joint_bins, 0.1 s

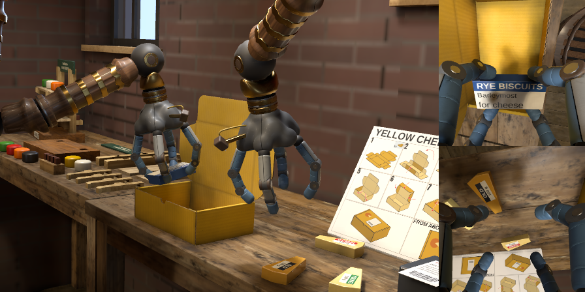R joints 52 89 -131 124 45 -57 45, 549 -241 156, 26 1 -97, 67 71 18, 104, tips 0 -62 179, 62 0 179, 0 62 179, -62 0 179. L joints 22 -14 -34 129 -6 -105 64, 466 118 137, 21 -7 -97, -55 -83 -6, 75, tips 0 47 178, 48 1 178, -1 -47 178, -48 -1 178. Torso joints 544. Base. Camera -165 -1270 452, 48 86 -16, 88 -48 4

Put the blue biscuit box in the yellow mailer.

128 128 128 128 128 128 128 136 128 128 128 128 128 128 128 128 128 128 128 128 128 131 127 125 129 125 130 78 128 128 128 128 128 128 128 128 128 128 128 128 128 128 128 128
